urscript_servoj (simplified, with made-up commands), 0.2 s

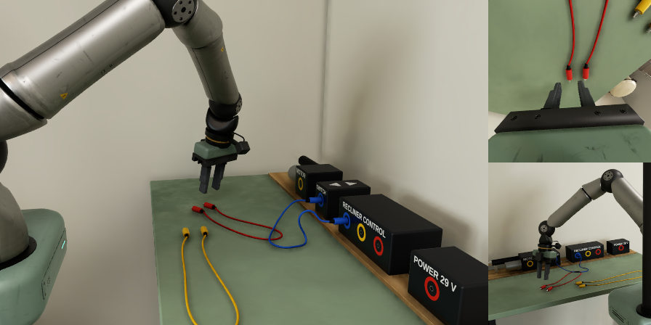R joints -6 49 44 96 -24 46 -70, 453 370 840, -15 21 -97, -82 -57 0, 32. Torso joints 476. Camera 296 -704 1160, 22 95 -23, 98 -22 0
servoj([-0.0970, 0.8590, 0.7688, 1.6791, -0.4149, 0.7952, -1.2213])
rq_move(180)
set_torso([0.476])

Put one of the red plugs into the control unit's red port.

servoj([-0.1048, 0.8760, 0.7562, 1.6805, -0.4242, 0.7763, -1.2191])
